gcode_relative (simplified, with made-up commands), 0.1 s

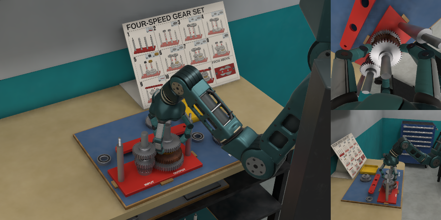R 322 336 111, 0 0 -100, -76 -64 0, 73, tips 0 -45 153, 39 22 152, -39 22 153. Base. Camera -778 336 989, 82 0 -58, 2 -100 2

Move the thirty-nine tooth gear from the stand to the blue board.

G91 G1 X0.0 Y0.0 Z0.0 A0.0 B0.0 C0.0 S54.4
M100 (thumb) 0.0 3.0 -0.2
M100 (index) -3.2 -2.1 -1.1
M100 (middle) 4.2 -2.1 -1.1
